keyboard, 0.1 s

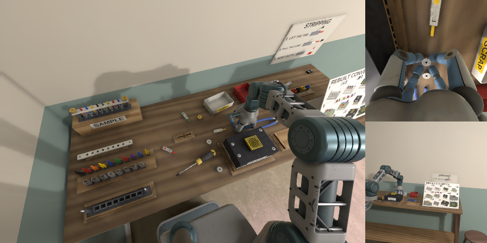R 296 668 391, 0 100 0, 44 0 90, 27, tips 0 -23 157, 24 0 157, 0 23 157, -22 0 158. Base. Head 70 58. Camera 695, 0 85 53, 100 0 0

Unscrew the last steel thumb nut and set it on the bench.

> r17 s2 q1 z10 thumb 0 1 0 index -2 0 1 ring 1 0 1
